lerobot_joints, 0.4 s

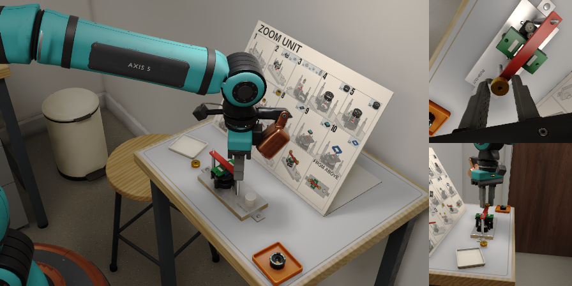R joints 38 -1 108 0 73 9, 510 -355 89, 0 0 -100, 74 68 0, 29. Camera -96 -921 814, 54 57 -62, 72 -69 -1
{"j1.pos": 38.2, "j2.pos": -1.1, "j3.pos": 108.5, "j4.pos": -0.1, "j5.pos": 72.6, "j6.pos": 9.2, "grip.pos": 27}

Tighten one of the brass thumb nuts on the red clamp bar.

{"j1.pos": 38.3, "j2.pos": -1.2, "j3.pos": 108.6, "j4.pos": 0.0, "j5.pos": 72.5, "j6.pos": -52.7, "grip.pos": 27}
